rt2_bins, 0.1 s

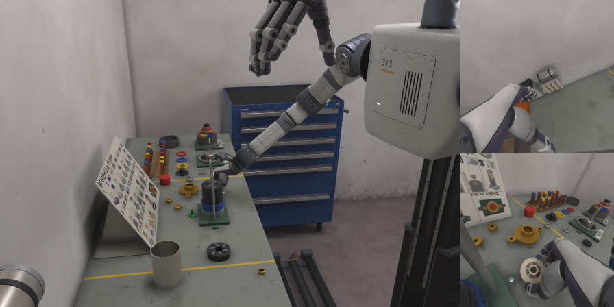R 348 -669 825, 37 8 -93, 23 -97 0, 34, tips 15 11 125, 15 76 125, 6 44 67, -10 41 59, -22 40 54. L 531 191 1496, 0 0 -100, -100 0 0, 96, tips 15 12 123, 21 -106 124, 4 -106 125, -13 -107 122, -28 -104 102. Base. Camera 823 665 1589, -35 -85 -39, -92 38 -1

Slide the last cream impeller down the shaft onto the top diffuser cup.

0 128 128 143 128 128 128 206 128 128 128 128 128 128 128 128 128 128 128 128 128 128 128 128 128 128 128 128 128 0 128 128 128 128 128 128 128 128 128 128 128 128 128 128 128 128 128 128
